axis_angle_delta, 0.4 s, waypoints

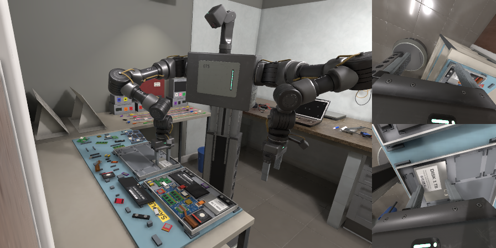R 358 -172 41, 0 0 -100, 91 -42 0, 53. L 396 339 160, 1 0 -100, 97 -26 1, 110. Base. Camera 1182 364 570, -85 -42 -32, -46 89 5

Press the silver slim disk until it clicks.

right position: 0.0 0.0 -0.1; rotation: -0.49 -0.84 -0.24 0.4; gripper: 5.4
left position: 0.2 -0.1 0.0; rotation: 0.37 0.93 -0.09 0.1
base: 0.0 0.0 0.0
